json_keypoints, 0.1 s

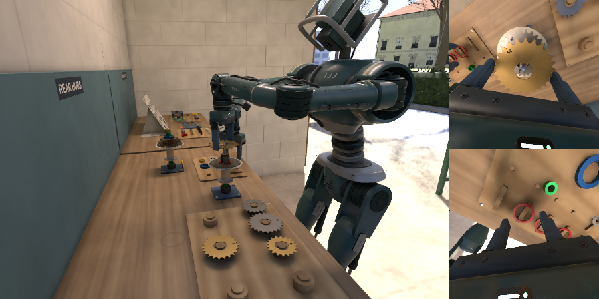R 384 -237 49, 1 0 -100, 71 -70 0, 56. L 477 -18 194, 0 0 -100, 65 76 0, 104. Base. Camera 682 866 453, -22 -93 -30, -97 24 -2
{"right": {"points": [383.8, -237.5, 168.6, 357.7, -210.6, 48.5, 411.2, -263.9, 48.7]}, "left": {"points": [477.2, -18.0, 314.3, 516.9, 29.2, 194.2, 436.5, -64.7, 194.4]}, "base": [0.0, 0.0, 0.000]}

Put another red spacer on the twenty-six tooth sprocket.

{"right": {"points": [383.8, -237.7, 168.6, 357.6, -210.8, 48.5, 411.2, -264.0, 48.7]}, "left": {"points": [477.2, -17.8, 288.9, 513.8, 25.7, 168.8, 439.7, -60.9, 169.0]}}
